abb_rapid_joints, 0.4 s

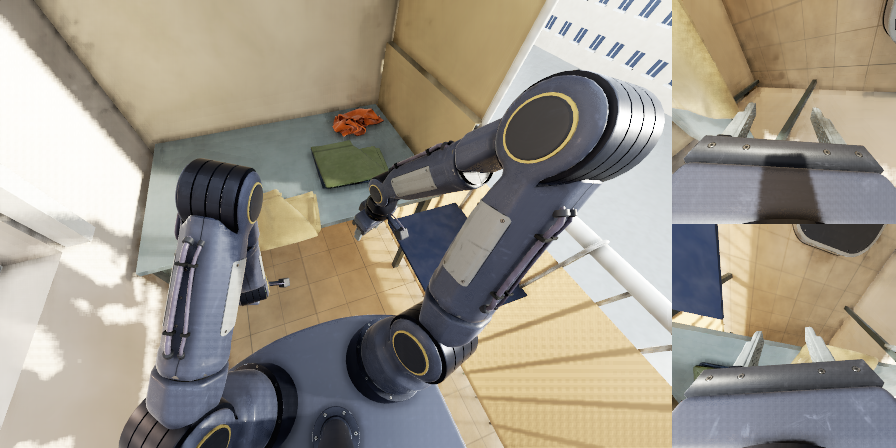R joints -11 18 -16 126 -24 28 -6, 386 -231 931, 17 6 -98, -35 94 0, 60. L joints -40 67 -28 130 29 -30 73, 401 145 781, 48 17 -86, -85 30 -42, 79. Torso joints 538. Base. Camera 41 -23 1540, 54 -17 -83, -31 -95 0
T_ROB_R: MoveAbsJ [-10.7,17.7,-16.2,125.9,-23.5,27.7,-6.4], vmax, fine, tool0;
T_ROB_R: g_MoveTo 59.7;
T_ROB_L: MoveAbsJ [-40.0,67.0,-28.0,130.1,29.0,-30.3,73.3], vmax, fine, tool0;
T_ROB_L: g_MoveTo 79.3;
Set_torso [537.8];
Set_base [0.0,0.0,0.0];

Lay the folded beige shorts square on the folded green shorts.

T_ROB_R: MoveAbsJ [-10.7,17.8,-16.2,125.9,-23.5,27.7,-6.4], vmax, fine, tool0;
T_ROB_L: MoveAbsJ [-19.6,71.3,-13.2,129.7,18.3,-56.2,67.7], vmax, fine, tool0;
